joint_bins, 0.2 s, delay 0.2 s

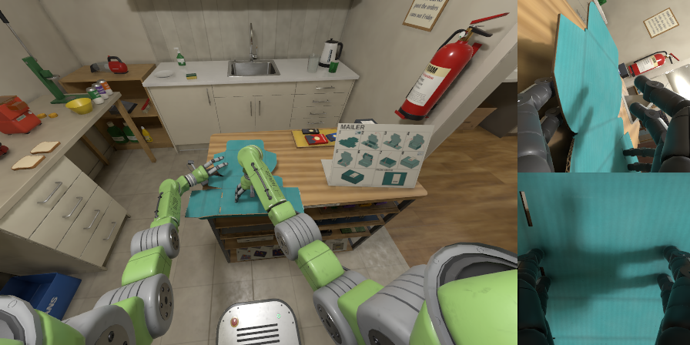R joints -20 14 54 34 45 -127 -25, 566 -23 874, 0 0 -100, 1 100 0, 126, tips 19 -75 146, 18 75 146, -18 74 146, -18 -76 146. L joints 14 26 27 22 113 -79 70, 728 118 931, 59 -80 -9, -33 -34 88, 71, tips 18 42 147, 18 -46 147, -18 -43 146, -18 41 147. Torso joints 705. Base. Head -6 48. Camera 107 -6 1550, 66 -7 -74, -10 -99 0

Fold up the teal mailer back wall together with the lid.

128 128 128 128 128 128 128 242 127 129 128 128 127 129 128 128 128 128 129 128 131 127 129 132 134 105 119 111 128 128 128 128 129 128 128 129 129 128 128 128 128 128 128 128 128 128
